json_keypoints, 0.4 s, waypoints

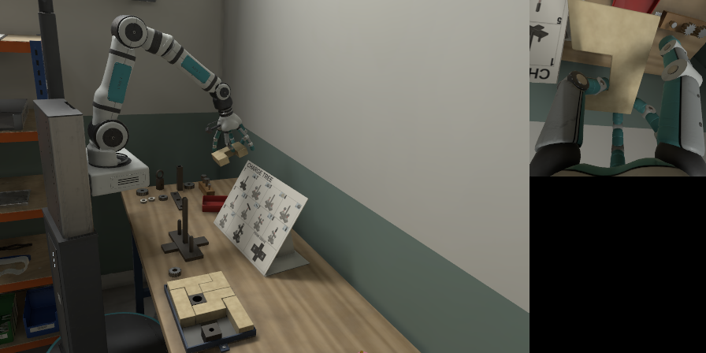R 584 -21 298, 33 -1 -94, 78 57 26, 48, tips 0 -31 146, 89 -29 145, 19 26 146, -19 26 146, -89 -29 145. Base. Camera -337 -1422 797, 58 74 -35, 80 -59 7
{"arm": {"points": [544.6, -19.4, 411.2, 558.0, -40.5, 289.1, 610.4, -1.8, 306.8], "thumb": [0.0, -31.4, 146.2], "index": [89.2, -29.0, 145.2], "middle": [19.3, 25.7, 146.3], "ring": [-18.6, 25.8, 145.8], "little": [-89.0, -29.1, 144.9]}, "base": [0.0, 0.0, 0.000]}

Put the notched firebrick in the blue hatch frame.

{"arm": {"points": [443.2, -117.0, 435.4, 456.9, -142.9, 316.0, 499.5, -113.5, 326.2], "thumb": [0.0, -9.0, 135.0], "index": [88.9, -29.0, 145.4], "middle": [5.6, 9.6, 136.4], "ring": [-6.1, 10.7, 138.0], "little": [-89.5, -28.9, 145.1]}, "base": [0.0, -0.1, 0.000]}
